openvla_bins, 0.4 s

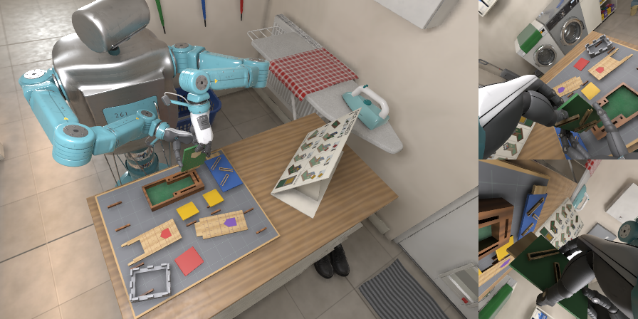R -160 -3 962, 49 83 -28, 83 -34 43, 92, tips 15 -7 124, 21 100 125, 4 99 125. L -135 -41 889, -25 46 85, -49 -82 30, 0, tips 16 -37 124, 22 -52 126, 5 -53 125. Base. Camera 1814, 12 -60 -79

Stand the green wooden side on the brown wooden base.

128 128 128 128 128 128 255 128 122 127 128 131 128 128 133 128 128 128 128 128 128 128 0 128 128 128 128 128 128 128 128 128 128 128 128
